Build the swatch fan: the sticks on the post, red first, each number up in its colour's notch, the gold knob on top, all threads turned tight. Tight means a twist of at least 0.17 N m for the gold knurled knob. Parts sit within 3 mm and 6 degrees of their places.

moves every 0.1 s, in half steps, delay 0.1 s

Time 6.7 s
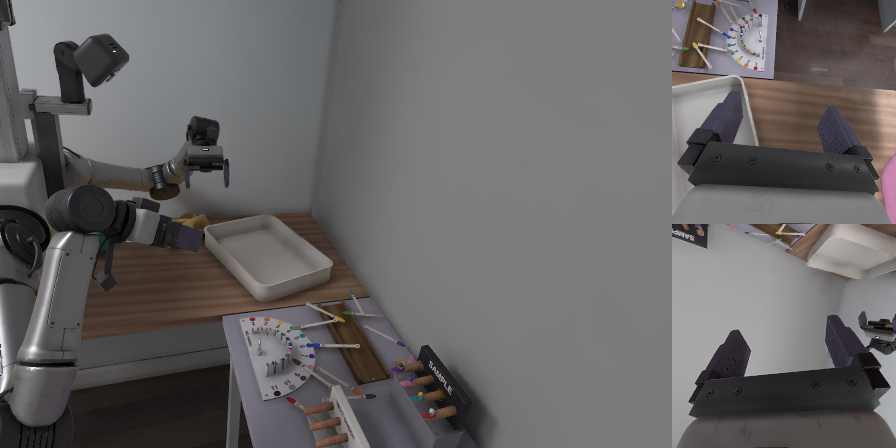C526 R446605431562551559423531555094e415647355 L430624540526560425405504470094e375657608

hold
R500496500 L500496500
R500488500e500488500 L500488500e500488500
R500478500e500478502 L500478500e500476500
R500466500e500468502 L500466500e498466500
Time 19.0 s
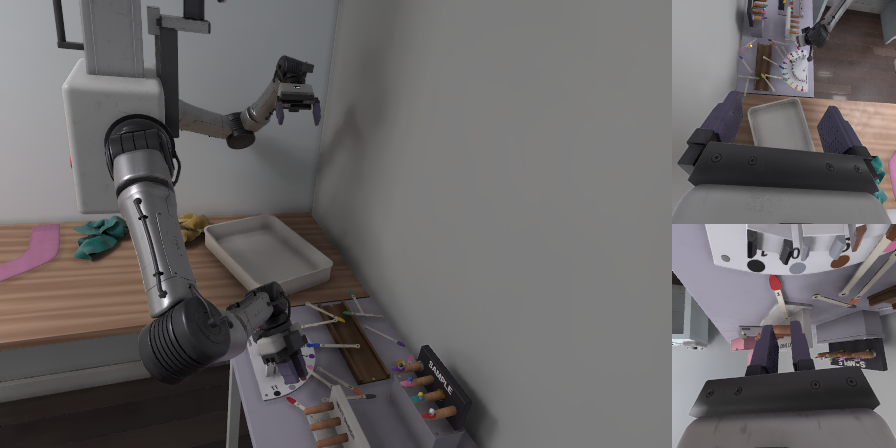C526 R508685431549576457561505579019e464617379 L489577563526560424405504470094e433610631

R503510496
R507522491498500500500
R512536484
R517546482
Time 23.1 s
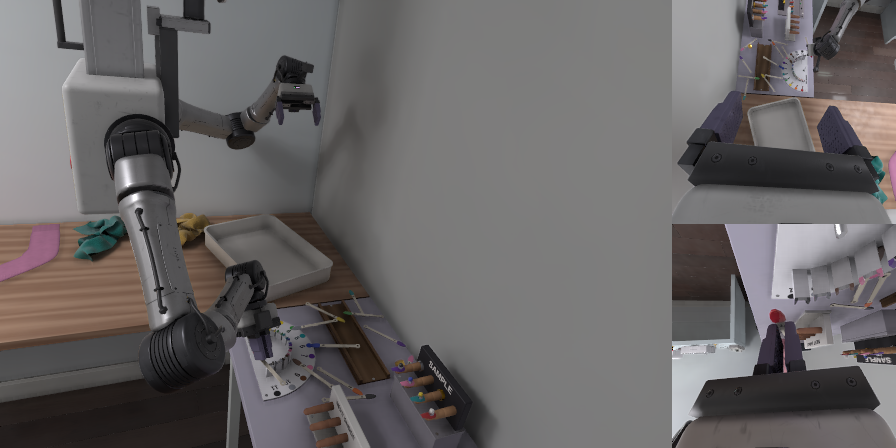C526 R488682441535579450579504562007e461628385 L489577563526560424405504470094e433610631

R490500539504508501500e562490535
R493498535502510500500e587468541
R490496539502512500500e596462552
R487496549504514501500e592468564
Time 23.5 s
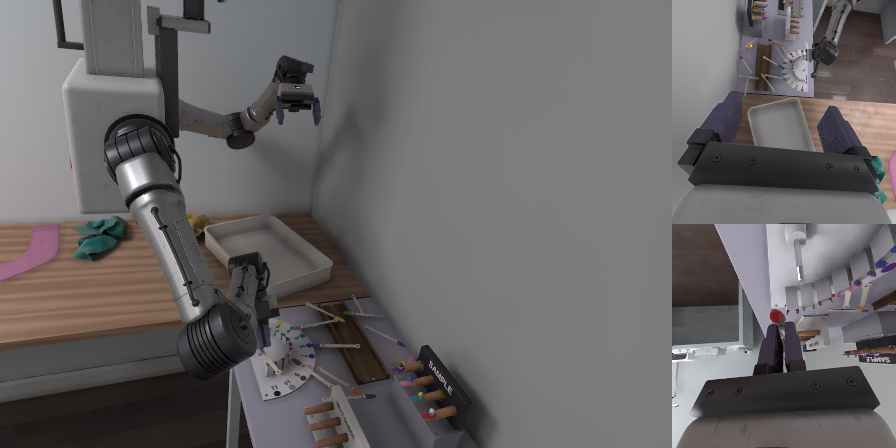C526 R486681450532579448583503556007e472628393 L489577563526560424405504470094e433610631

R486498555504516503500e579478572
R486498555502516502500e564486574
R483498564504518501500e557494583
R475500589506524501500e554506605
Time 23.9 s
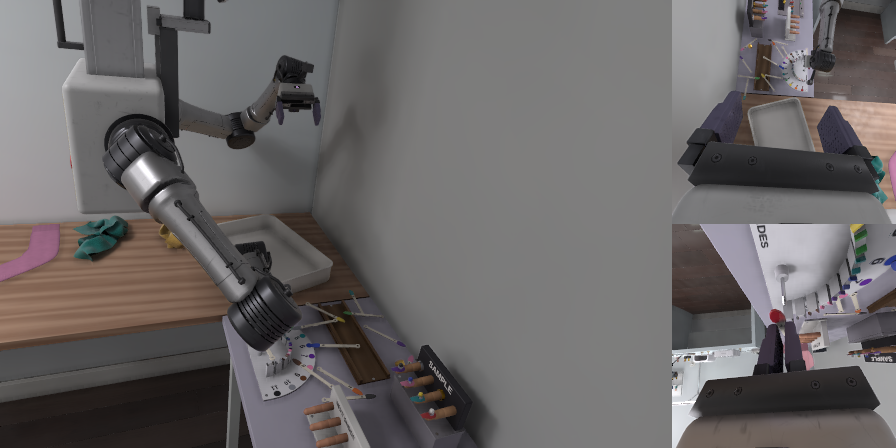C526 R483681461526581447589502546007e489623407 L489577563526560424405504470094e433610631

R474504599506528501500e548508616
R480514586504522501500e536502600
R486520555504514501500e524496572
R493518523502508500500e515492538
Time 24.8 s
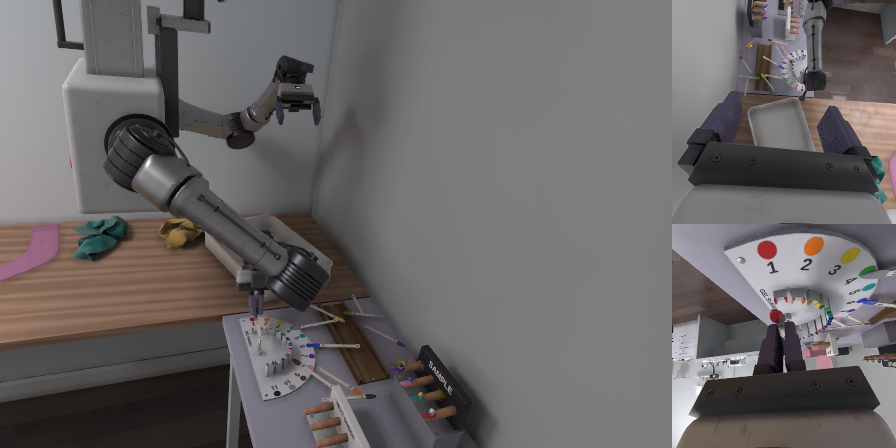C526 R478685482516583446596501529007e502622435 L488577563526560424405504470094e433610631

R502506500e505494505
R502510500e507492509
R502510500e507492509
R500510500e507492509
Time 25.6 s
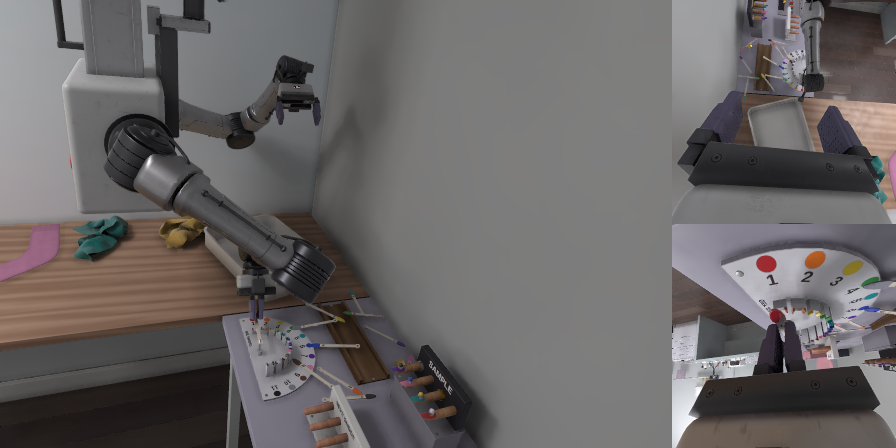C526 R478689482516583446596501529007e504620438 L488577563526560424405504470094e433610631

R500510500e501498506
R500510500
R500512500
R500512500
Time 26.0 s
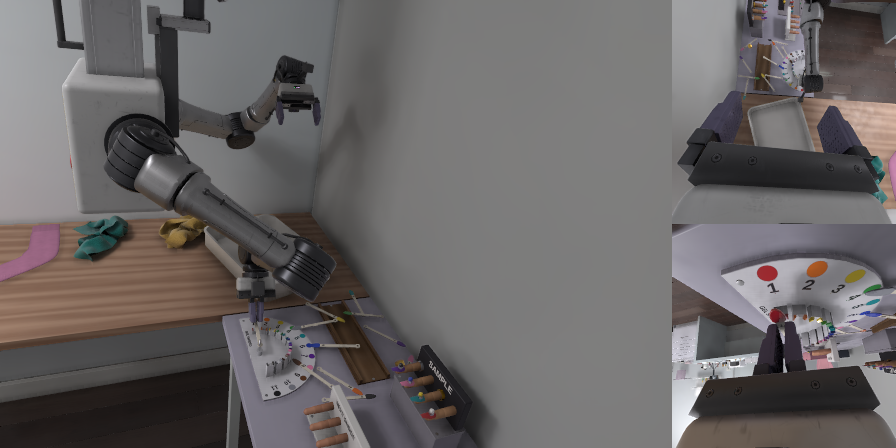C526 R478691482516583446596501529007e504619440 L488577563526560424405504470094e433610631

R500512500
R500510500
R500510500
R500510500
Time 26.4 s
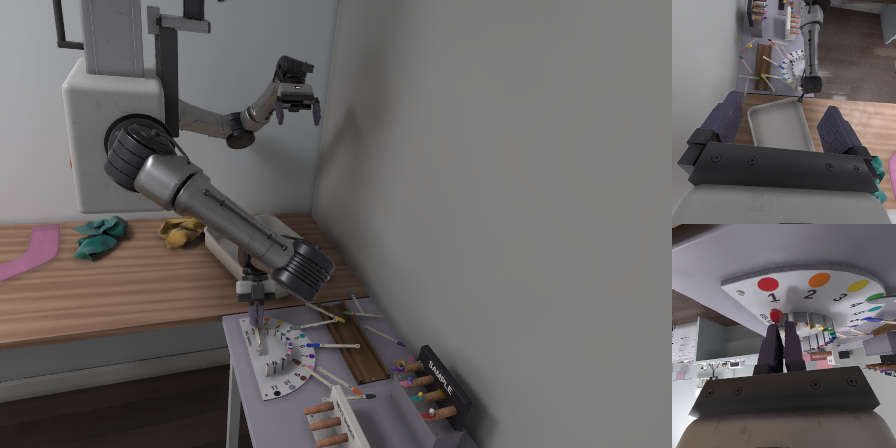C526 R478693482516583446596501529007e504621440 L488577563526560424405504470094e433610631

hold
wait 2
R500500500500500500510
R500500500500500500507
hold
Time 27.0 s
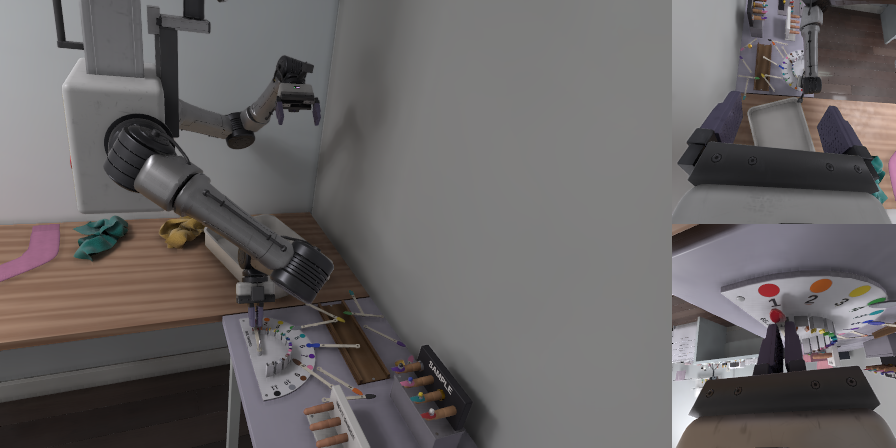C526 R478695482516583446596501529007e503621440 L488577563526560424405504470094e433610631

hold
hold
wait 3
R500486500
R504470499503504496500
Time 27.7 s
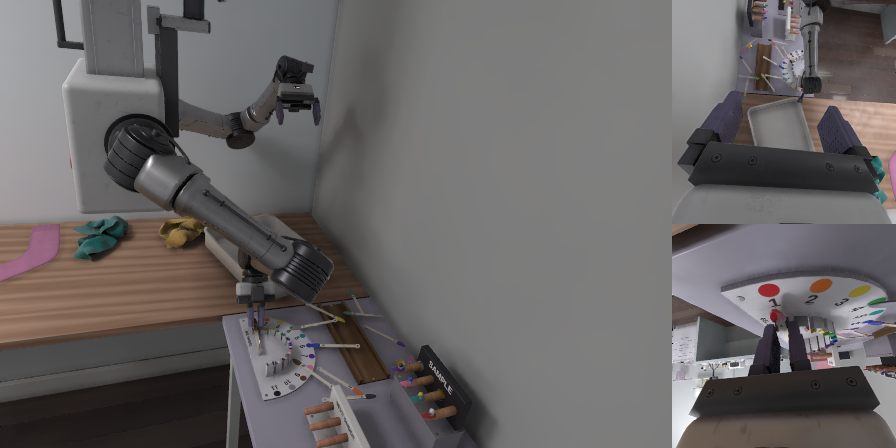C526 R478695482516583446596501529014e503621440 L488577563526560424405504470094e433610631

R518448490508520485500e512468473
R533434479514538472504e520442462
R551448471522556461500e510446443
R559472466527568453500e492468426
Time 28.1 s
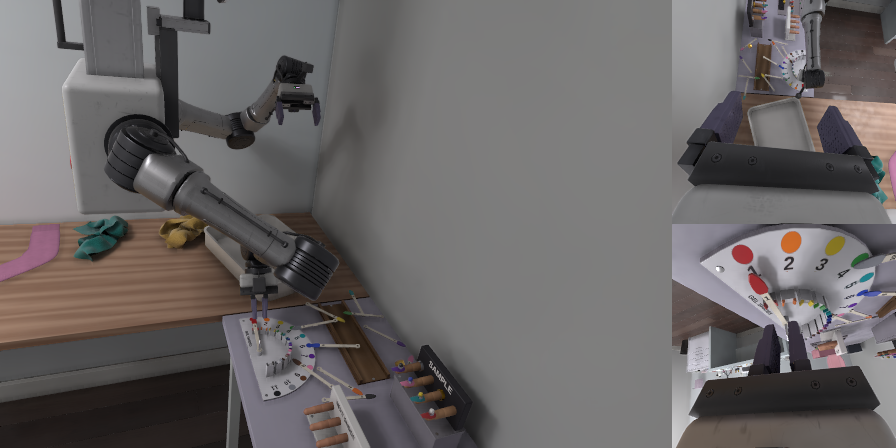C526 R481684480517584449598489514014e506614435 L488577563526560424405504470094e433610631

R560490464529574452500e479486420
R562500464531576452500e475492424
R564506463533578454500e472492427
R564506463533578456500
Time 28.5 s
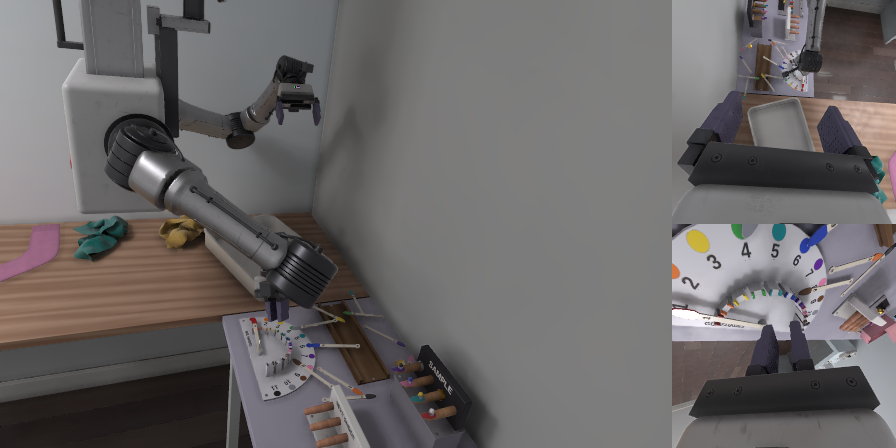C526 R495681472522588457581459458018e503609419 L488577563526560424405504470094e433610631

R562504464534578458500
R562504464536578461500
R562506462538578461500
R562506464540578463500
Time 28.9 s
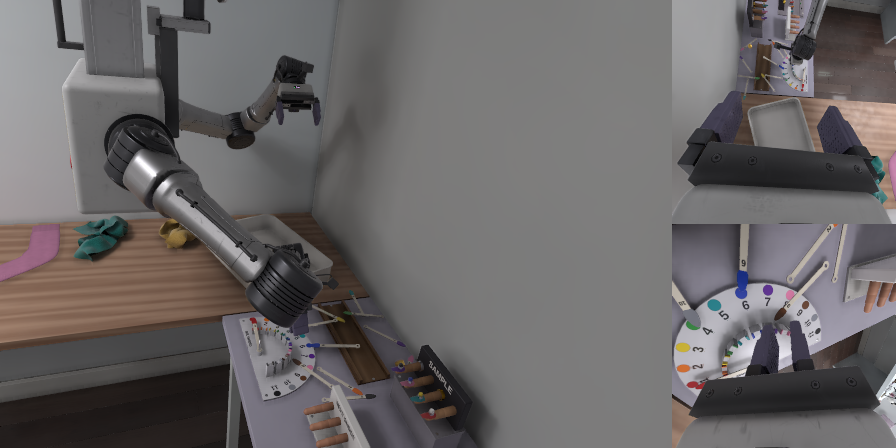C526 R508682464527590466527459413018e496608405 L488577563526560424405504470094e433610631

R559508466539576467500e473492460
R557510468537570471500e478492469
R546512474529558478500
R533516481522544485500
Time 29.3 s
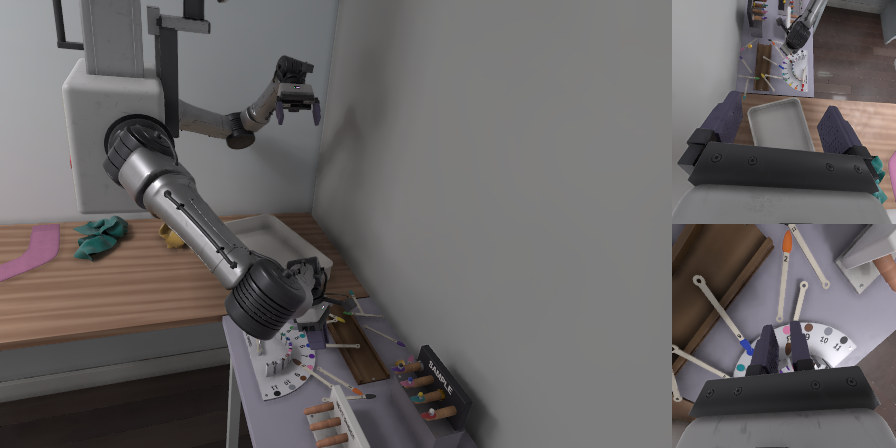C526 R521684457533591475467486407018e490607396 L488577563526560424405504470094e433610631

R518516490514524490500
R507512495507510495500
hold
hold
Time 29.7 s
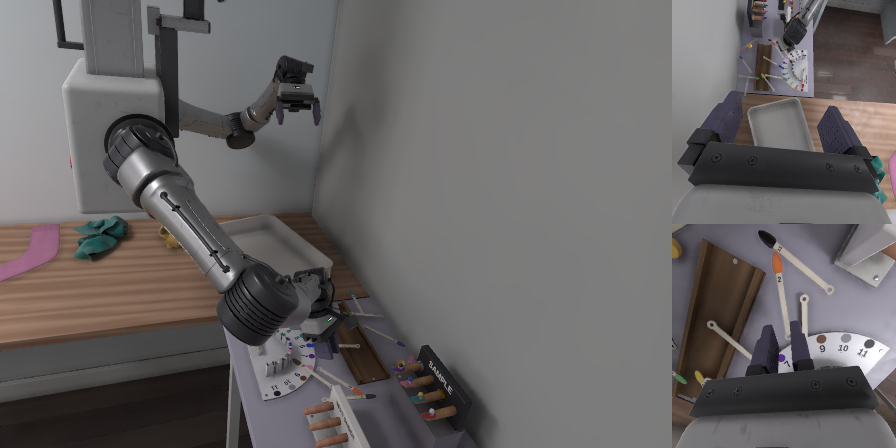C526 R526687454535591478446500416018e488608394 L488577563526560424405504470094e433610631

hold
R502510500
R504522499
R507538495
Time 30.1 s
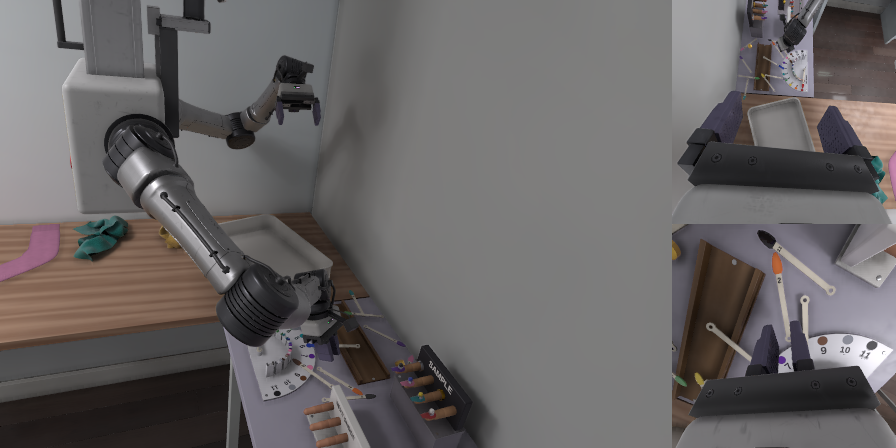C526 R527688454535591478446500416018e488609395 L488577563526560424405504470094e433610631

R509548493
R509544495
R507534497
R505520497
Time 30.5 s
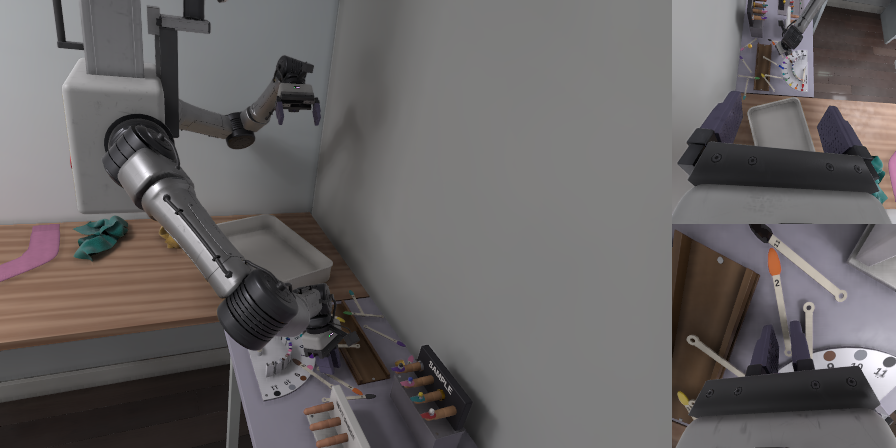C526 R528697453535591478446500416018e488613397 L488577563526560424405504470094e433610631

R502510498
hold
hold
R500500500500500500482
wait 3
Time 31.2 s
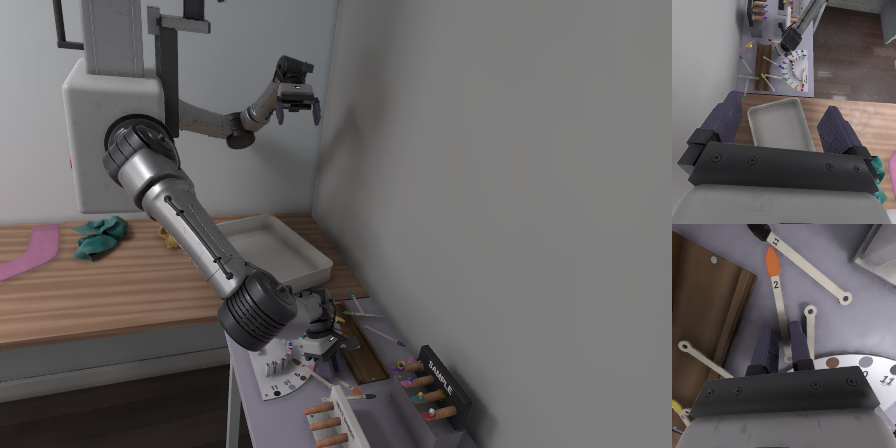C526 R529699452535591478447500416018e487614398 L488577563526560424405504470094e433610631

hold
hold
hold
hold
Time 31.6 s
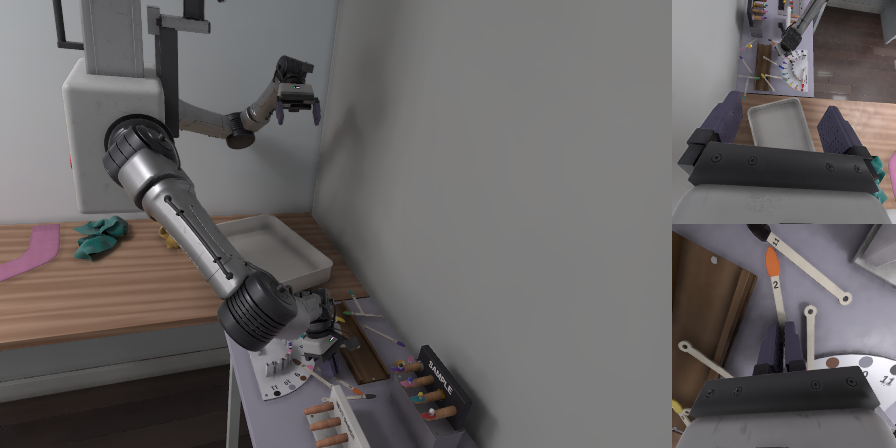C526 R529699452535591478446500416007e487614398 L488577563526560424405504470094e433610631

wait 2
R499498506
R497498510
R496498514
R498496512e507498507
R499486508e506490501
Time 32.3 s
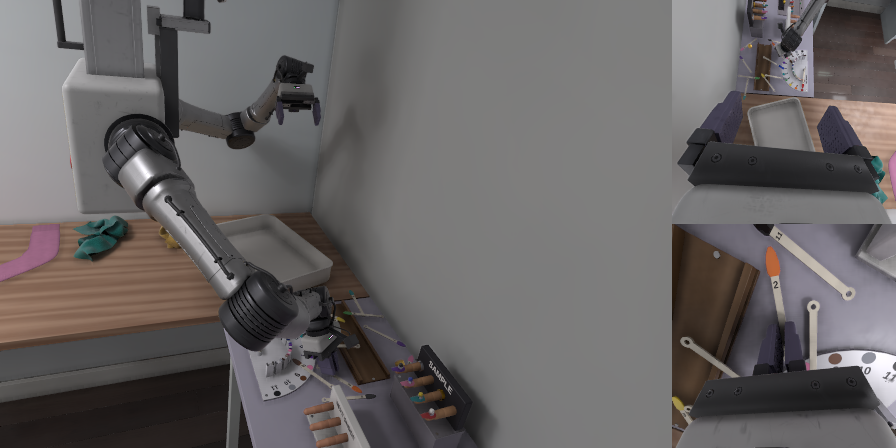C526 R528699454535591478447500416007e488615398 L488577563526560424405504470094e433610631

R497472504500496500500e501482490
R485446506500476500500
R468428512500452500500
R453440519500430500500
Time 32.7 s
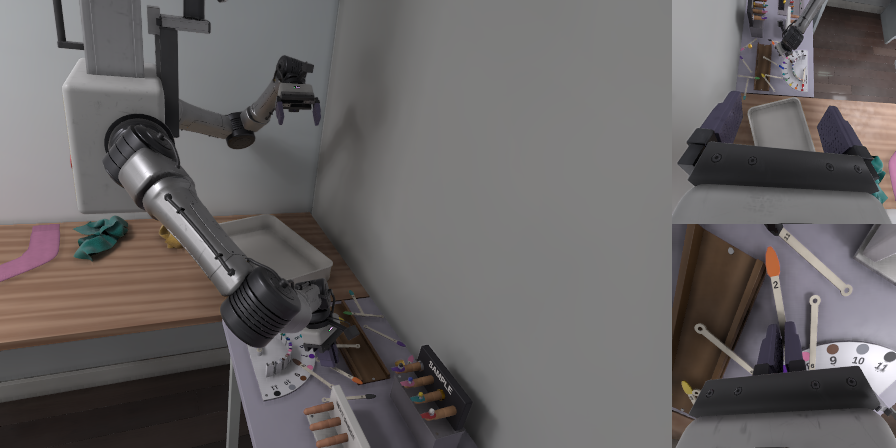C526 R527692456537591481453500412007e488611396 L489577563526560424405504470094e433610631

R442464524500414500500
R435482529500408500500
R433490529500406502500e480472471
R431494528500406502500e483474475
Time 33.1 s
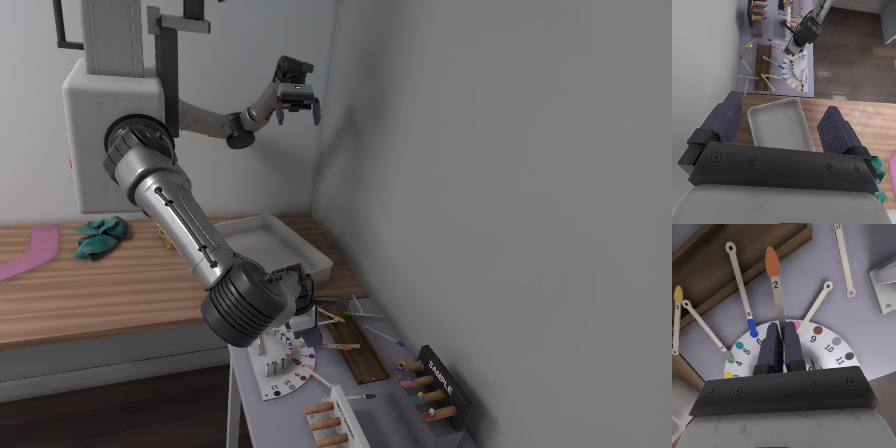C526 R515683461541591504511500401007e483603387 L488577563526560424405504470094e433610631

R432494527502406500500e483476477
R430494526502404500500e488478484
R430494526500406500500e497480492
R432498525500410500500
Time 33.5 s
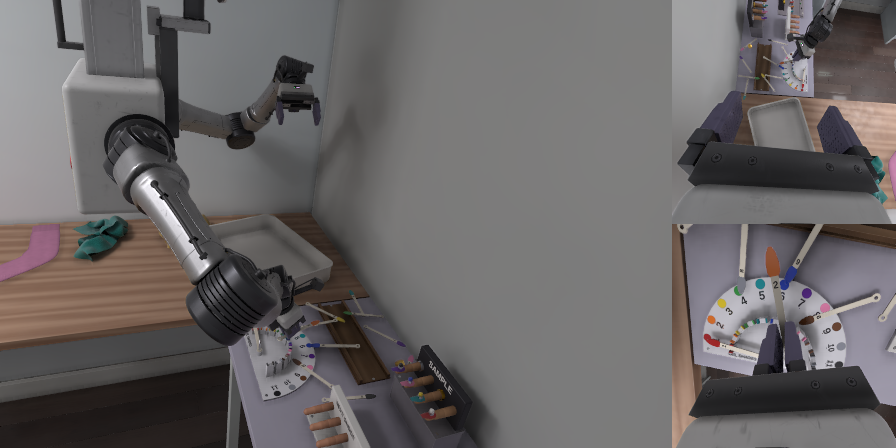C526 R500682467528591530574500432007e479598382 L488577563526560424405504470094e433610631

R434504521500414500500
R447514517500430500500
R462520511500450500500
R481518505500472500500
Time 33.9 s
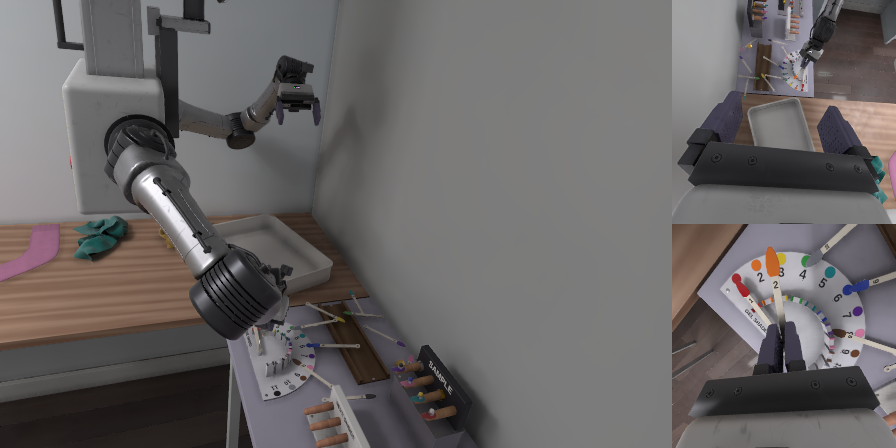C526 R486683471505591541599500487007e481596383 L488577563526560424405504470094e433610631

R492514503500488500500
R498508500
hold
hold
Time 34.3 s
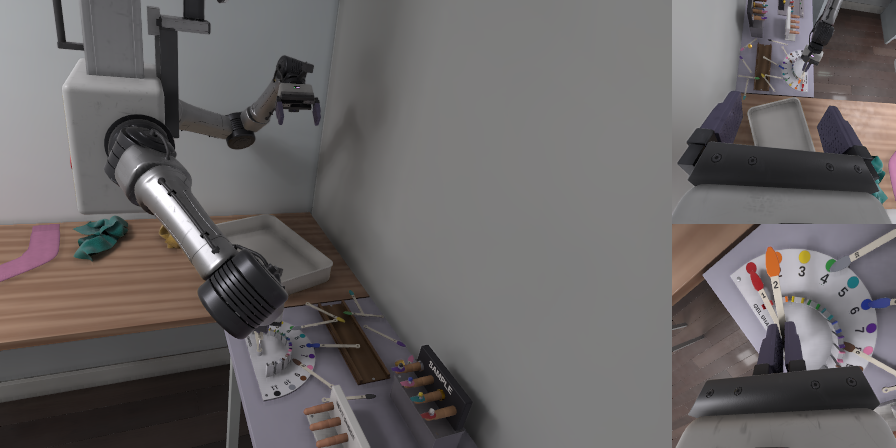C526 R483686472500591541600500500007e483597385 L488577563526560424405504470094e433610631

hold
R500504498
R502508498
R500510500
R500510500
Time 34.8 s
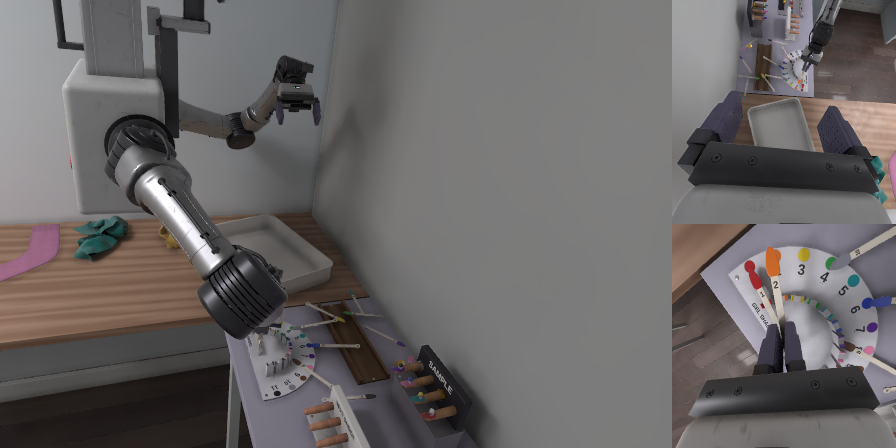C526 R484686472500591541600500500007e483598385 L488577563526560424405504470094e433610631

R500510500
R500510500
R500510500
R500510500
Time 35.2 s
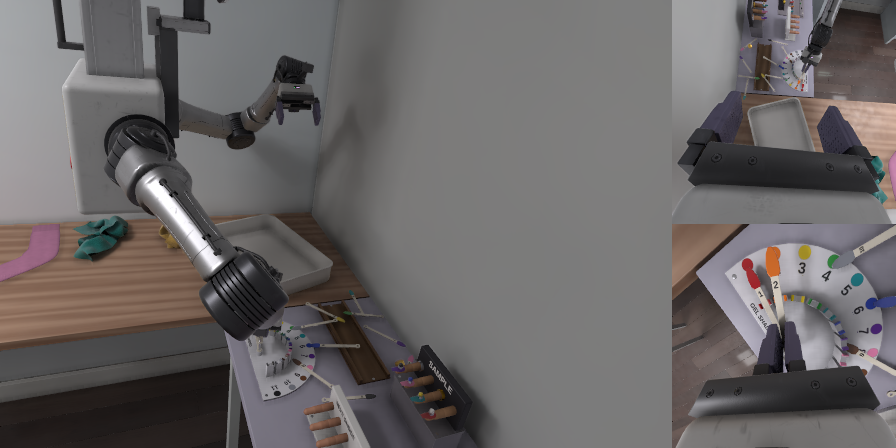C526 R483689472500591541600500500007e483599386 L488577563526560424405504470094e433610631

R500510500
R502510500
R502510500
R500510500
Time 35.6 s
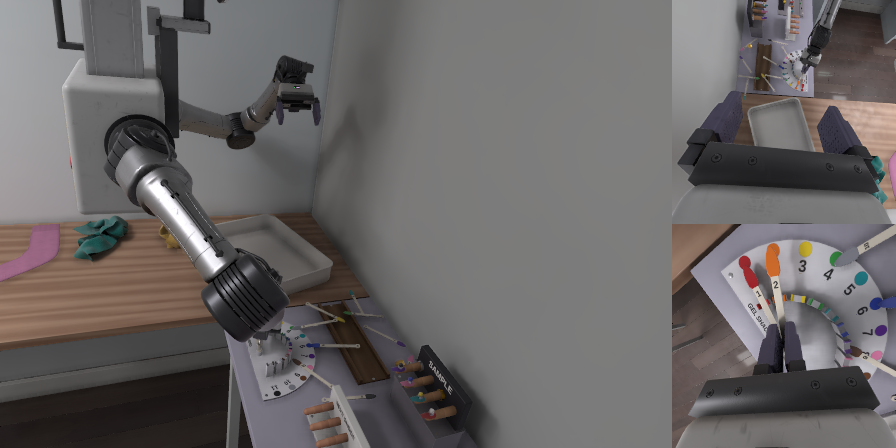C526 R483691472500591541600500500007e484600387 L488577563526560424405504470094e433610631

R500510500
R500510500
R500510500
R500508500
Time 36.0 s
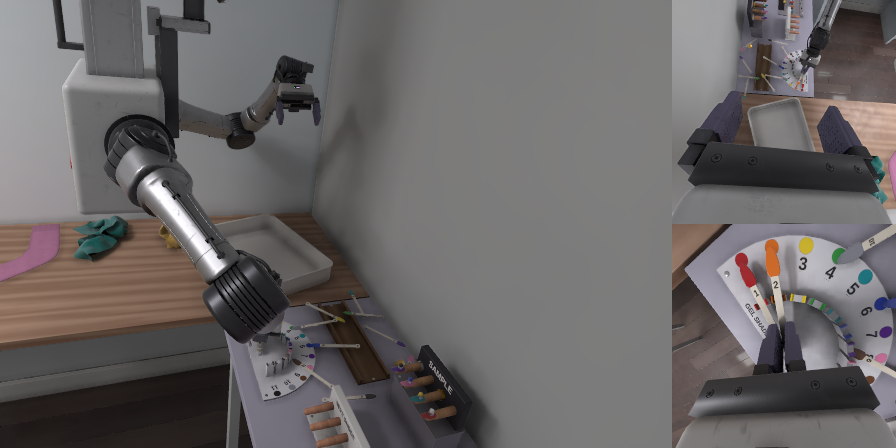C526 R483693472500591541600500500007e484601388 L488577563526560424405504470094e433610631

hold
R502502500
hold
hold
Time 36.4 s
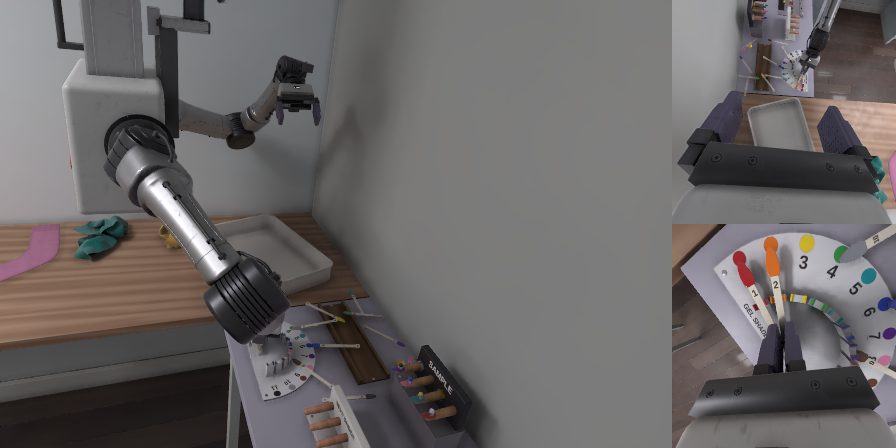C526 R483694472500591541600500500007e484602388 L488577563526560424405504470094e433610631

R500500500500500500510
R500500500500500500507
hold
hold
hold
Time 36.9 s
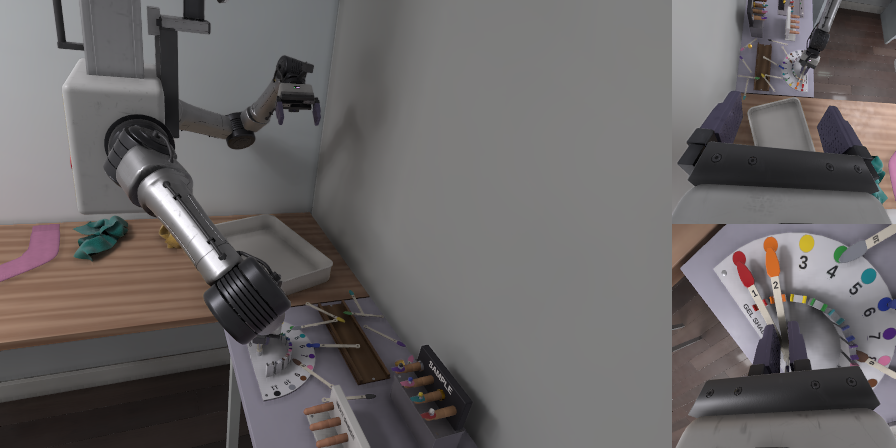C526 R483694472500591541600500500014e484602388 L488577563526560424405504470094e433610631

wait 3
R500486500
R504470503498504502500e503482496
R514446514495522507500e508476501
R526432530490542513504
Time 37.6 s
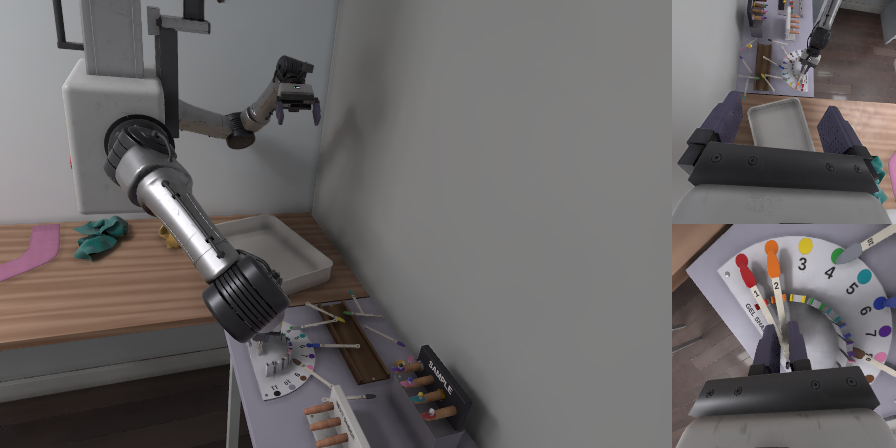C526 R484691472500591541600500499014e484600387 L488577563526560424405504470094e433610631

R538446546485564518500
R546470557481580519500
R552488562481588519500
R552496562484590516500e549530580
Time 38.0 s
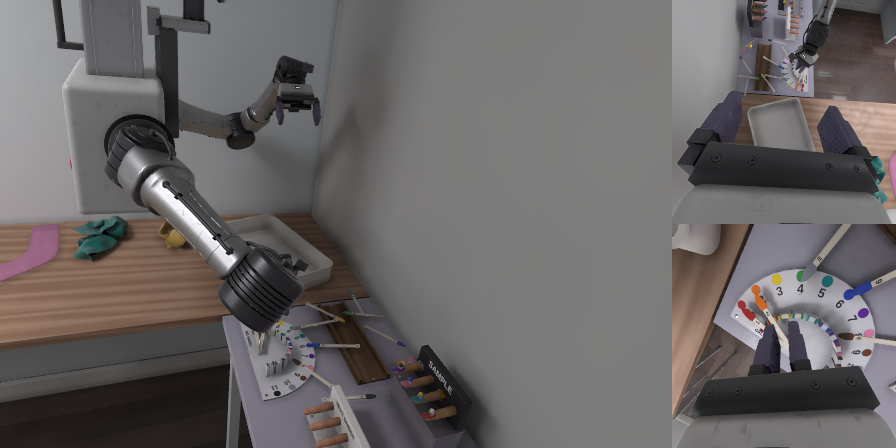C526 R491680480505595530589510455017e490600394 L488577563526560424405504470094e433610631

R552500560484592510500e545530583
R552500560485592506500e538532584
R550502562487592504500e532532583
R550502560490592501500e528530585
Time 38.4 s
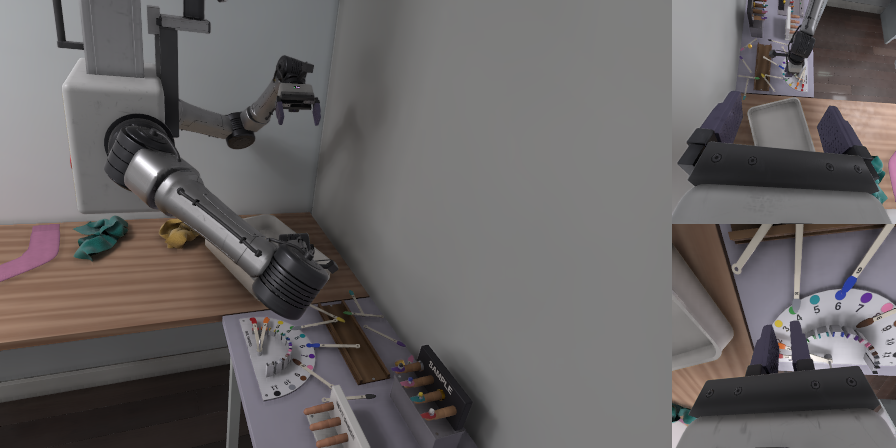C526 R503680494511599513539507408018e500607411 L489577563526560424405504470094e433610631

R550502558491590495500
R547506553491584491500
R536510544493568491500
R526514532497550493500
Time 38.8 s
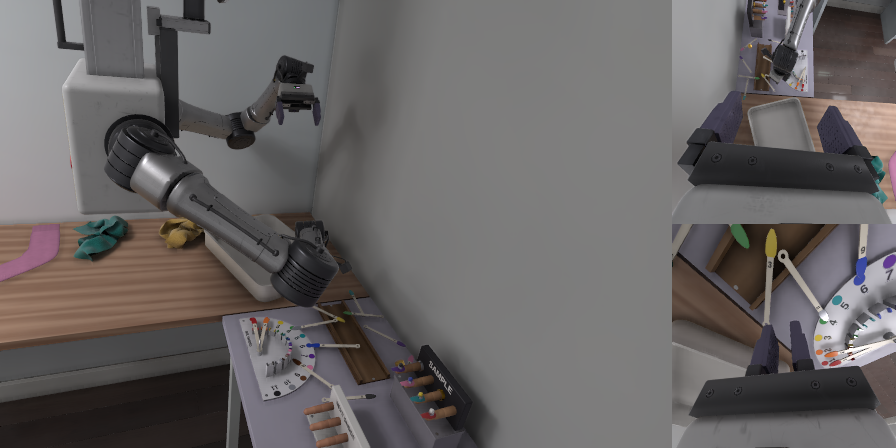C526 R514681506516599496474500403018e505614429 L489577563526560424405504470094e433610631

R516514516499528494500
R507512505
R502506500500502500500
hold
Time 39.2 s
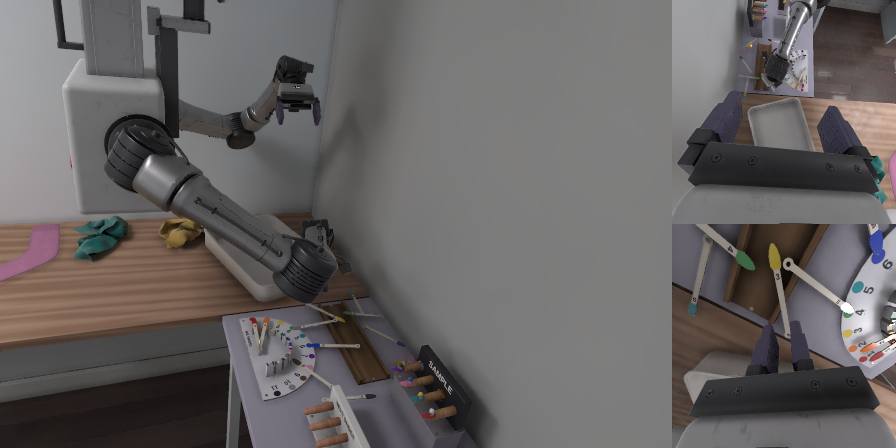C526 R517683511518598490451500413018e505618436 L488577563526560424405504470094e433610631

R500500500500500500500
R500500500
R500502500
R500510500
R500522500
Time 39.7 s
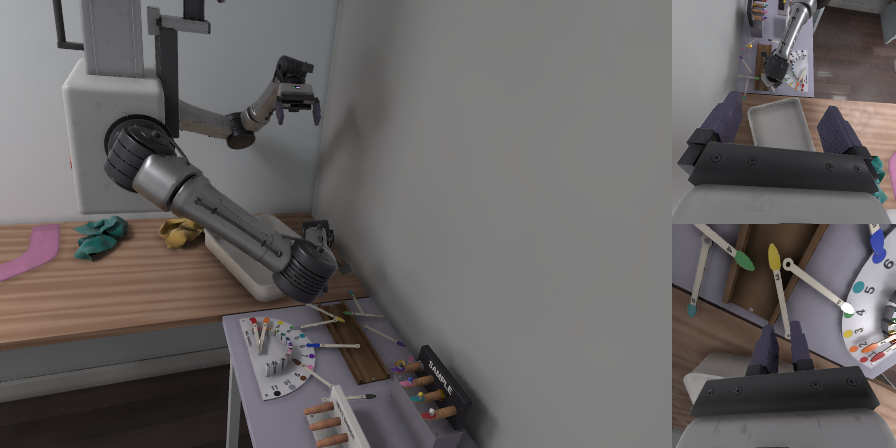C526 R517684511518598490451500413018e505618437 L488577563526560424405504470094e433610631

R502536498e497510508
R504546499e495514509
R505544497500500498500e493516507
R503534496
